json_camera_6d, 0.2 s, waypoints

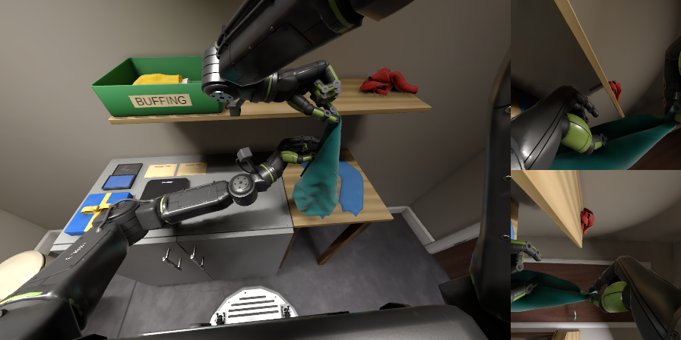R 155 -106 339, 77 64 10, 60 -76 26, 0, tips 12 41 125, 17 53 126, 6 45 63, -10 43 56, -22 42 51. L 161 -60 451, 98 -11 -17, -3 75 -66, 16, tips 14 -25 124, 15 -69 125, 6 -43 74, -10 -40 66, -22 -39 59. Base. Camera 1379, 0 -67 -75
{"right": {"position": [0.155, -0.106, 0.339], "rotation": [-0.244, 0.143, 0.959, 0.595, -0.759, 0.264], "gripper": 0.000, "thumb": [0.012, 0.041, 0.125], "index": [0.017, 0.053, 0.126], "middle": [0.006, 0.045, 0.063], "ring": [-0.010, 0.043, 0.056], "little": [-0.022, 0.042, 0.051]}, "left": {"position": [0.161, -0.060, 0.451], "rotation": [-0.201, -0.651, -0.732, -0.030, 0.751, -0.659], "gripper": 0.016, "thumb": [0.014, -0.025, 0.124], "index": [0.015, -0.069, 0.125], "middle": [0.006, -0.043, 0.074], "ring": [-0.010, -0.040, 0.066], "little": [-0.022, -0.039, 0.059]}, "base": [0.000, 0.000, 0.000]}

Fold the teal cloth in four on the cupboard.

{"right": {"position": [0.155, -0.106, 0.339], "rotation": [-0.243, 0.143, 0.959, 0.595, -0.759, 0.264], "gripper": 0.000, "thumb": [0.016, 0.055, 0.120], "index": [0.019, 0.038, 0.120], "middle": [0.006, 0.045, 0.063], "ring": [-0.010, 0.043, 0.056], "little": [-0.021, 0.041, 0.051]}, "left": {"position": [0.162, -0.059, 0.458], "rotation": [-0.200, -0.651, -0.733, -0.028, 0.751, -0.660], "gripper": 0.017, "thumb": [0.015, -0.025, 0.124], "index": [0.015, -0.069, 0.125], "middle": [0.006, -0.043, 0.074], "ring": [-0.010, -0.040, 0.066], "little": [-0.021, -0.039, 0.059]}, "base": [0.000, 0.000, 0.000]}
